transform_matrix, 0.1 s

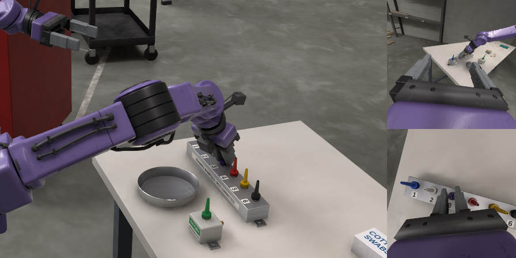R 661 -4 58, 48 21 -85, 42 -91 1, 19. L 427 358 241, 74 -67 -10, -67 -74 0, 94. Camera -23 -1131 819, 41 78 -47, 90 -43 8
right matrix: 0.770 0.420 0.481 0.661 0.361 -0.908 0.214 -0.004 0.526 0.009 -0.850 0.058; gripper: 0.019
left matrix: 0.077 -0.670 0.739 0.427 -0.070 -0.743 -0.666 0.358 0.995 -0.001 -0.104 0.241; gripper: 0.094

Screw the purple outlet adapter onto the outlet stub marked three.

right matrix: 0.844 0.066 0.532 0.661 0.060 -0.998 0.030 -0.004 0.533 0.007 -0.846 0.059; gripper: 0.011
left matrix: 0.077 -0.670 0.738 0.427 -0.071 -0.742 -0.666 0.358 0.994 -0.001 -0.105 0.241
